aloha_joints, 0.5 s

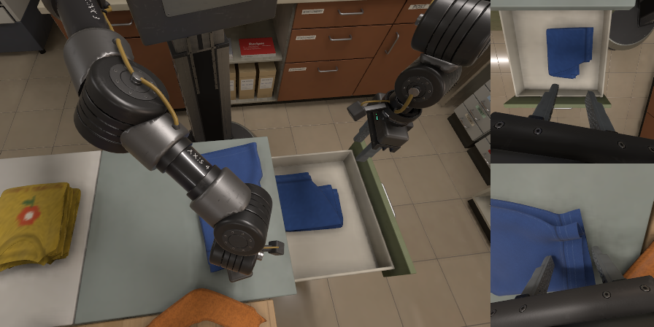R joints 88 -3 -130 43 -62 31 -123, 631 -127 873, -10 0 -99, 99 -8 -10, 62. L joints 105 32 -110 100 -72 13 40, 535 226 1023, -1 -8 -100, -89 46 -3, 44. Torso joints 794. Base. Camera 718 -149 1523, -42 19 -89, 36 93 3
[1.830, 0.558, -1.918, 1.745, -1.255, 0.226, 0.706, 0.40, 1.531, -0.049, -2.267, 0.754, -1.091, 0.538, -2.142, 0.57, 0.794, 0.000, 0.000, 0.000]

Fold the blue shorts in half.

[1.828, 0.553, -1.917, 1.740, -1.254, 0.227, 0.699, 0.40, 1.530, -0.042, -2.262, 0.760, -1.091, 0.533, -2.135, 0.57, 0.794, 0.000, 0.000, 0.000]
